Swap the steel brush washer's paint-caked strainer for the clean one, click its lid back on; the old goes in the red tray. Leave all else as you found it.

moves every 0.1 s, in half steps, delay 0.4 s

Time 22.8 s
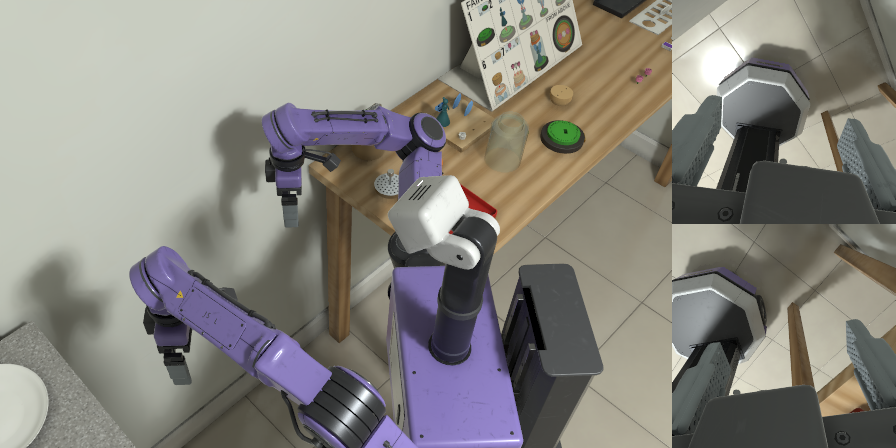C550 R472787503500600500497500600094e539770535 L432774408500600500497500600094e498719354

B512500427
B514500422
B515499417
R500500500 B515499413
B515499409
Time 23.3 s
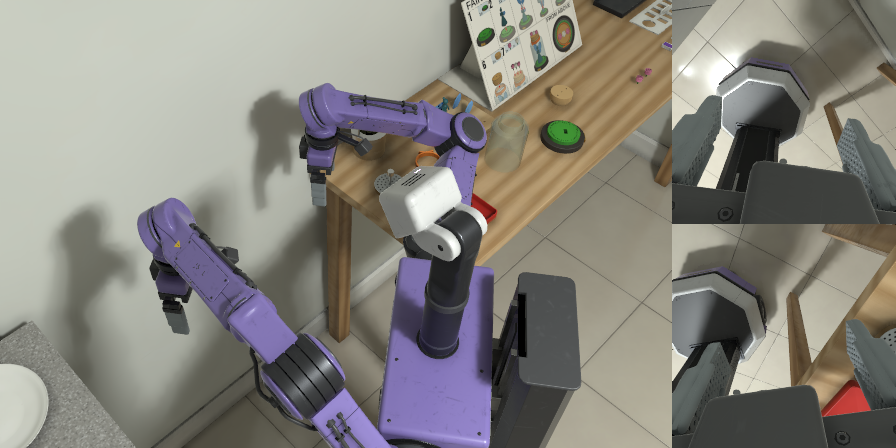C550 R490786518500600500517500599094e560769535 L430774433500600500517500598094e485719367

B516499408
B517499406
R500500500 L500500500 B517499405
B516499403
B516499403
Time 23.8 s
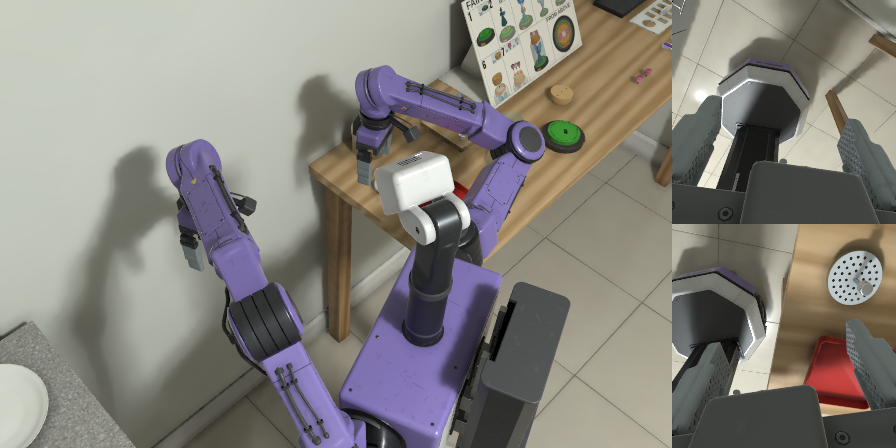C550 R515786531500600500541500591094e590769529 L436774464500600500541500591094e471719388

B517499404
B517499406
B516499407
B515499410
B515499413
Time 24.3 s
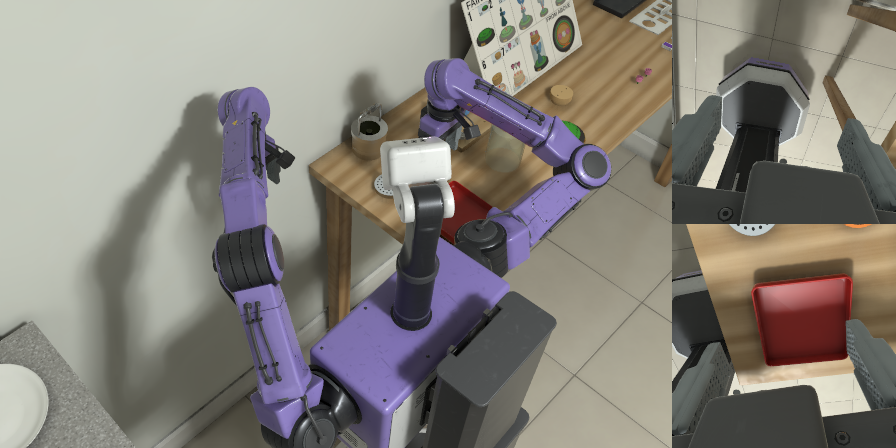C550 R549786537500600500568500573094e620769512 L453774499500600500568500573094e463720415

B515499417
B514499421
B513499426
B512499431
R499500498 B511499437
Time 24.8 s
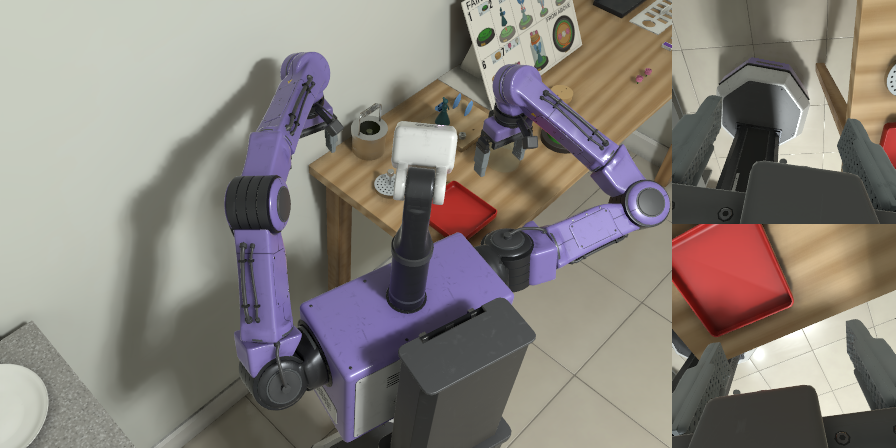C550 R586786532500600500588500547094e643769488 L483774527500600500588500547094e464720443

B510499444
L497500500 B509500451
B508500458
R498498501 B507500464
B505500472
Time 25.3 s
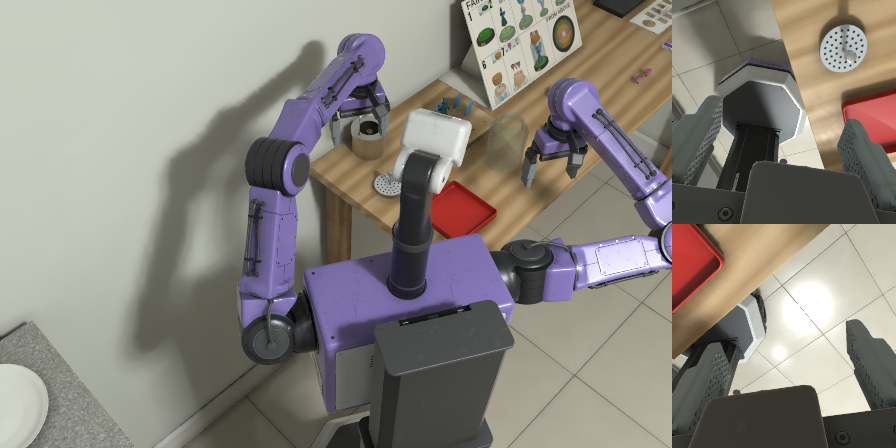C550 R610787521500600500597500525094e655769464 L509774541500600500597500525094e470720464

L497500500 B504500480
B502500487
R497500500
L497500500
hold
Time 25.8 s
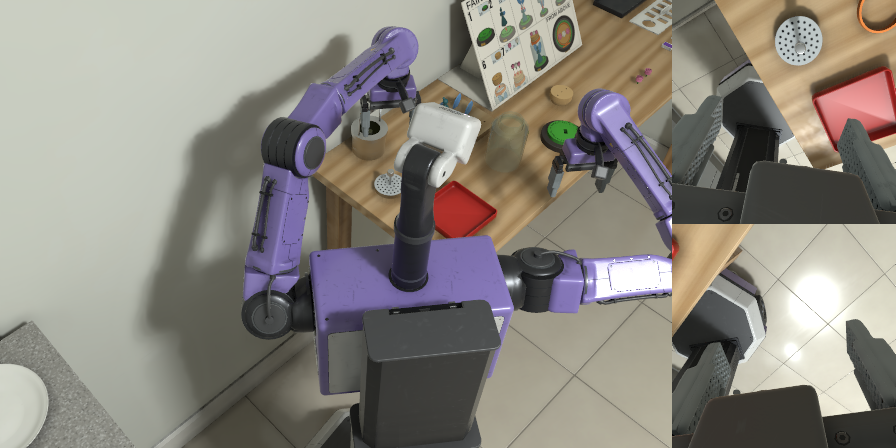C550 R622786513500600500599500512094e659769449 L524774546500600500599500512094e477719476

hold
hold
hold
hold
R484498503501506502500 L485502505503506500496
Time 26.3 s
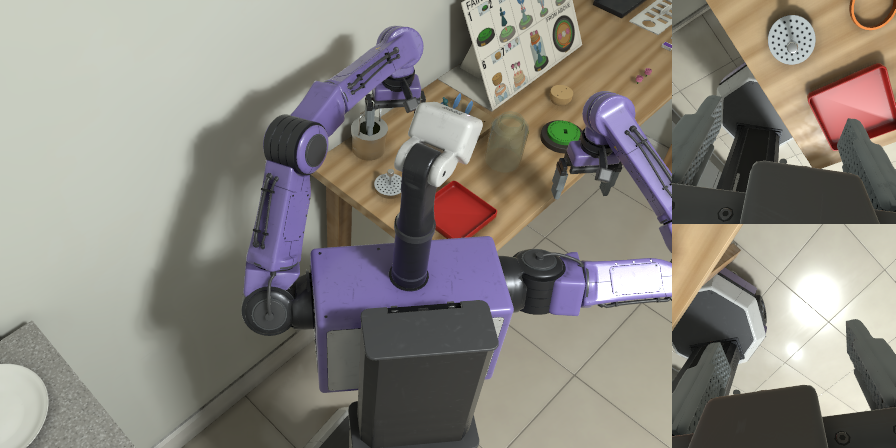C550 R623786512500600500599500510094e660770447 L525774546500600500600500510094e478719477

R463498509502512506500 L469506513504512502483
R422496517505526515500 L437512531510530502500
R388494526508542525500 L413520549513546502482
R361492535509556532500 L401526572518562506500
R348490544510566539500 L410532588521572509486
R349490551507572544500 L444532607522578513500
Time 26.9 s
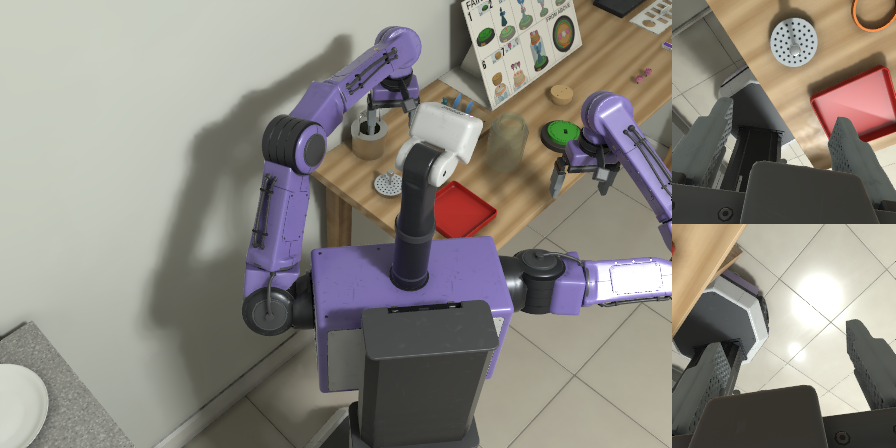C550 R621786513499600501600501508094e660770448 L523774547500600501600500508077e476719477

R356490556502574548500 L483534621523580517500
R364492562498574552500 L522530626523576517500
R373492567495572555500 L545528620520568517500
R378492573492570558500 L550520594516550513500
R384492577489568557500 L543514566511534509500
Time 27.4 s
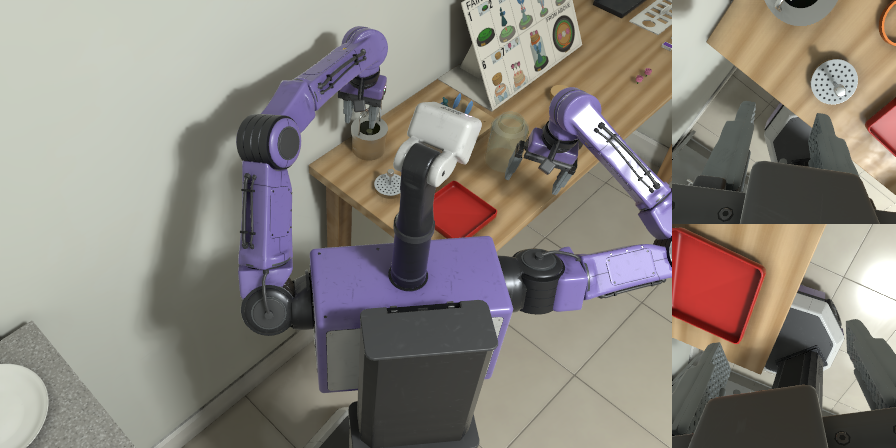C550 R598785518483598508596518477094e658774464 L508779559499599511596504473045e465721481

R389496580484564558500e485484534 L529506536e534540521
R395502583481562561500e485486532 L514502517504508502500e515520511
R400510589477560562500 Le500506503
R405520592474558565500
R411532598471554565500
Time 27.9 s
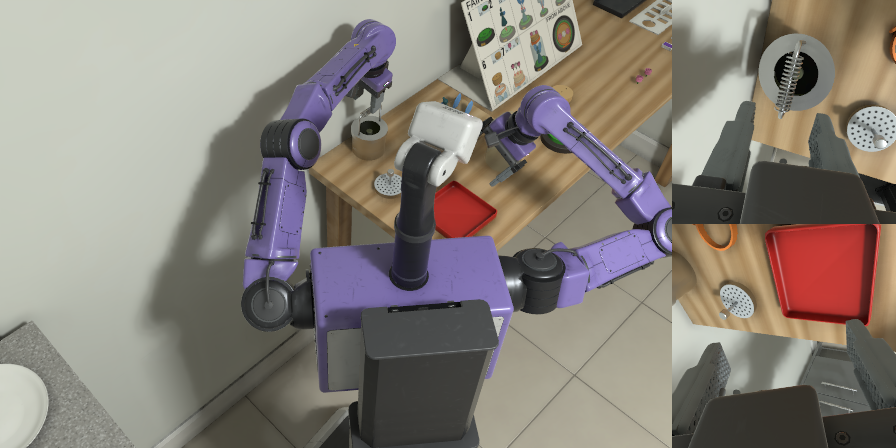C550 R569784533455586522556547431094e654777478 L512784583497597525571520433045e475736495

R417544603468552567500
R424556608467546568500
R428566610464542568500e463556545
R435572612466536564500e455566546
R441574606467530557500e448568547
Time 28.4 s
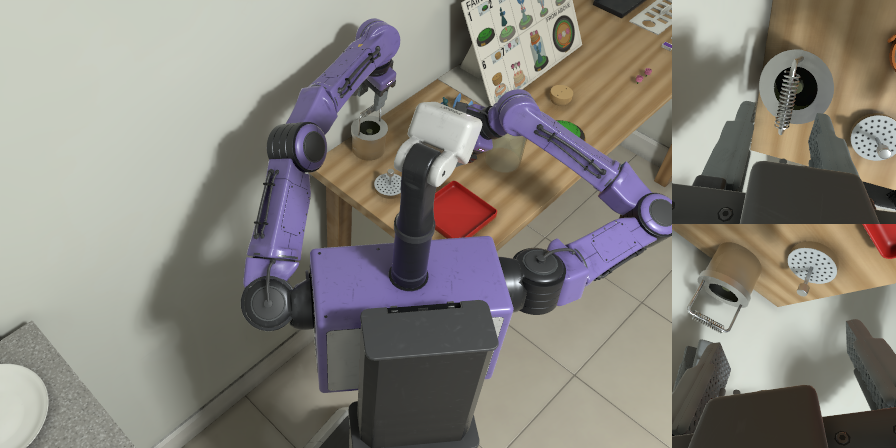C550 R549786550433567532502544410094e649778486 L514785585497596527568522430045e476739496

R454562587477522544500e453556538
R469546562484516530500e463544527
R483526536e479522515
Re490512506
hold
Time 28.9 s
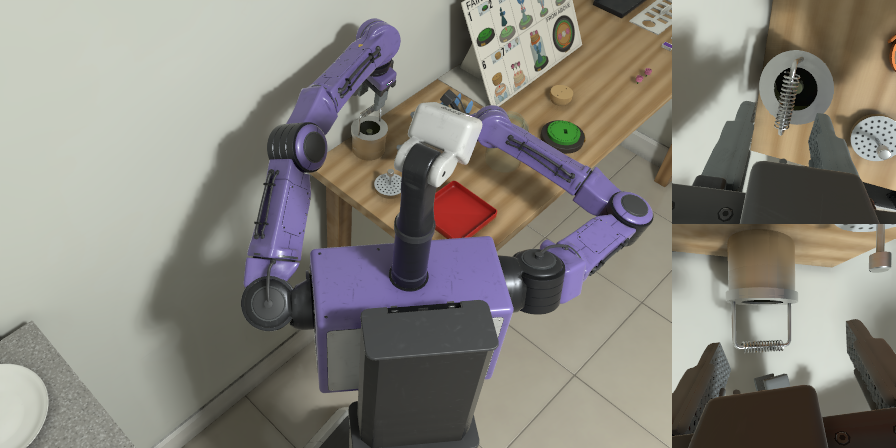C550 R534799572418542539463512408094e641788496 L514785585497596527569522431045e476739496

R501502502
R501502502
hold
R497508503 L500506500
R491520502 L501516502
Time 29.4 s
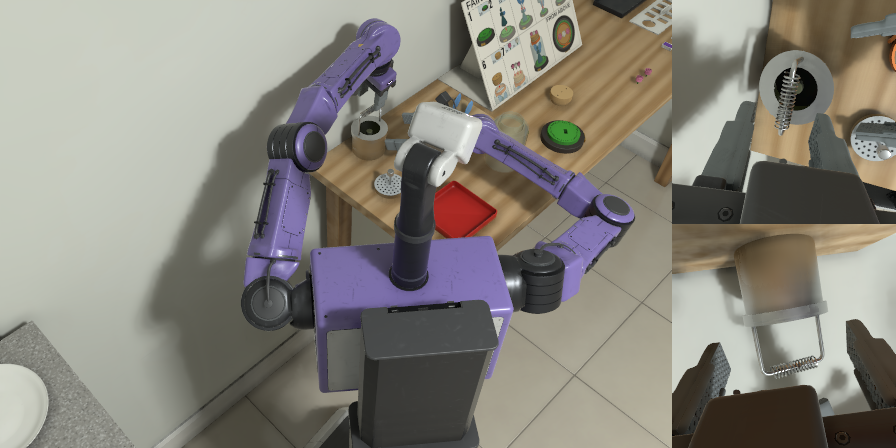C550 R529804580416534541456500410094e636794499 L514785585497596527569522431045e476739496

R480538507 L501532504501500502500
R465556514 L499544508
R455558521 L499550511
R447550525 L498550513
R447536525e453524528 L498544513
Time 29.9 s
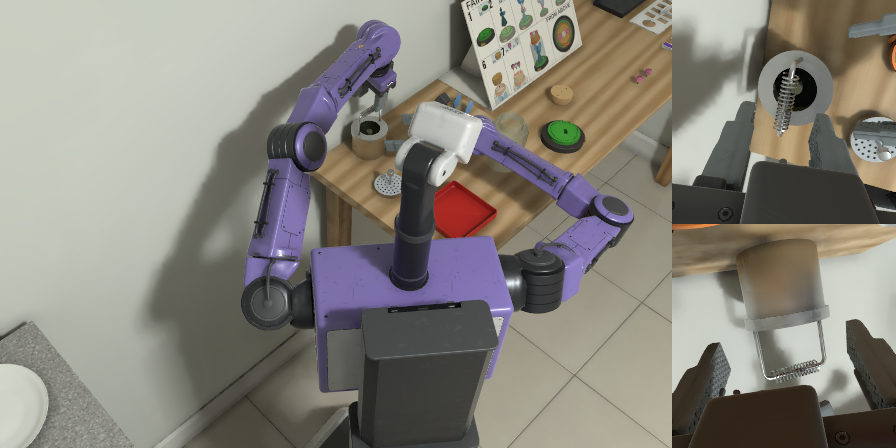C550 R529806580416534542456500410094e636794499 L514786585497596527569522431045e476739496

R447526525 L499538511
R451520523498502501500 L501528507
R457516521
R468512517
hold
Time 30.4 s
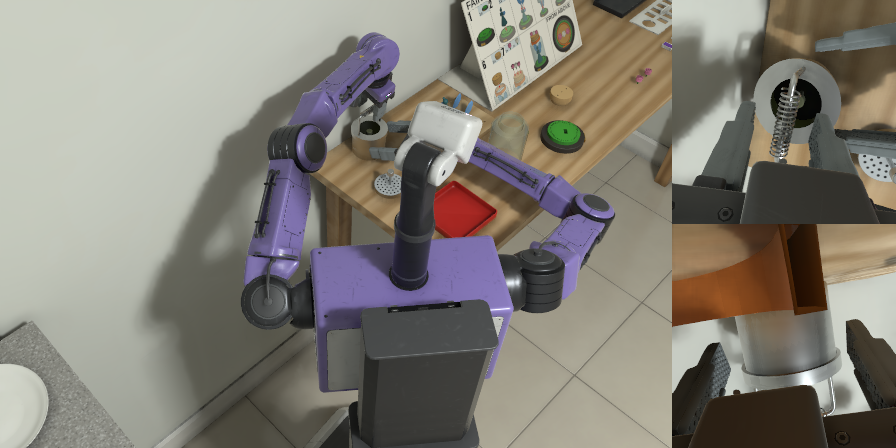C550 R520816584416534541456500410094e629798504 L514796587496596527568523431045e476742498

hold
L500500500
R500500500500500500460 L500500500500500500460
R500500500500500500460 L498500501500500500460
R499500498500500500460 L500500500500500500460
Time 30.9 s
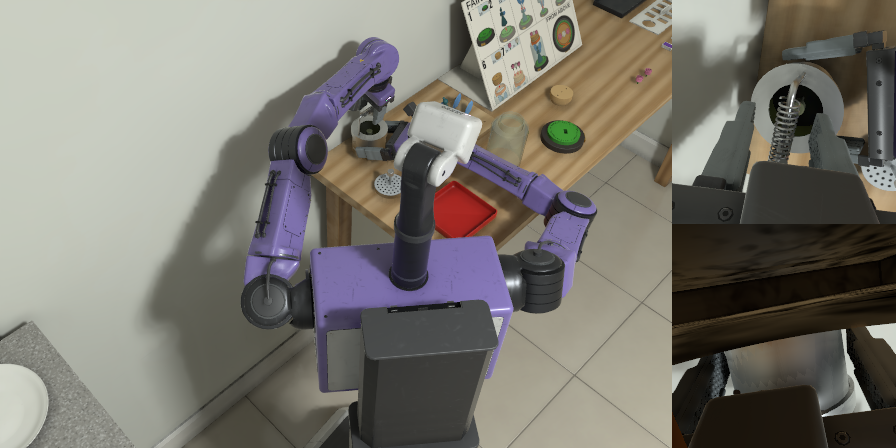C550 R512819588416534542455499411094e621801508 L514798588496596528568523431045e477744499

R500500500500500500490 L500500500500500500484
R500500500500500500490
R500500500500500500490
hold
hold
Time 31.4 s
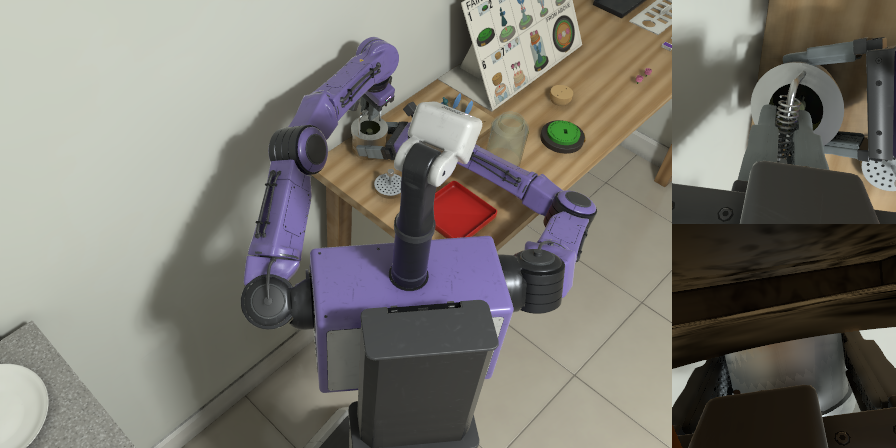C550 R512819588416534542455499411083e621801508 L514798588496596528568523431014e477744499

R500502500 L500490500
R500504500 L500480500
R500506500 L500468500
L499458498
R500514497 L499450498
L500458497
R499502498 L499458496500502500500
R499498498500498500511 L495452488500506500500
L484442461500514500500
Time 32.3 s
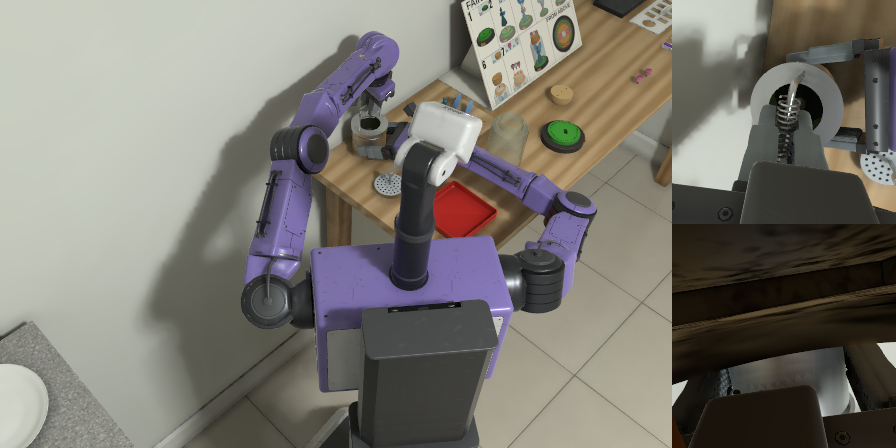C550 R512819588416534542455499411083e621801508 L514794588496596528568523431014e477743498

L471436427497522500500e423414450
L461440391497532500500
R500494497 L453450366497538500500
R503482497 L450462353497544500500
R506464498e508484501 L449468349497546500500
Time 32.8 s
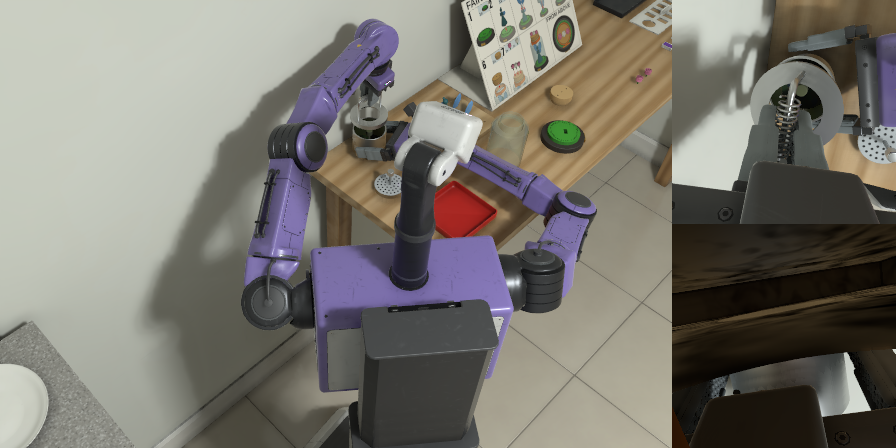C550 R512819588416534542456499410094e621801508 L513784585497596528565523428014e477740497

R512436495e515472503 L449470349497548500500e368462402
R513416494503500497500e518462503 L450472350497546500500e372482404
R515420493511496485500e515456505 L451474355498544501500e379500409
R510438494523488472500 L455476362500538500500e384520423
R509462495536480456500 L463480390500528500500e400532449
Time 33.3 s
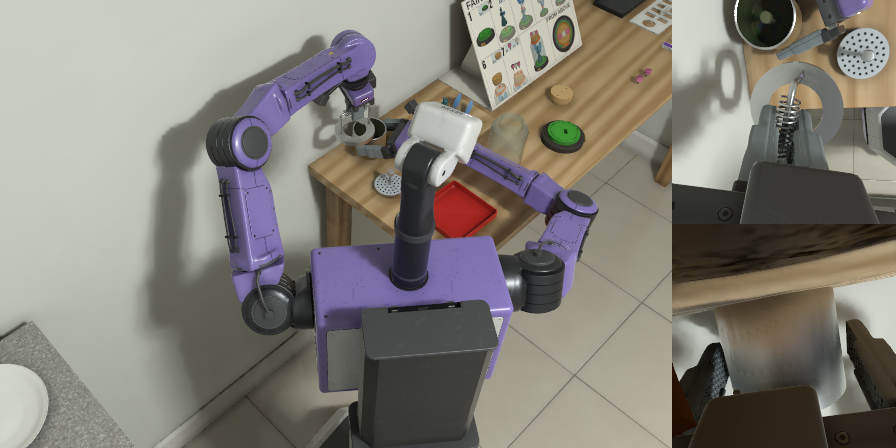C550 R513817588415534541456499410094e621800508 L505776562504596528546523414014e453720479

R506478498544472444500 L472486421500518500500e424536473
R504490499549466437500 L482492458e457526490
R506494500549462434500 L491498481
R506496498549458434500
R506494498546454434500
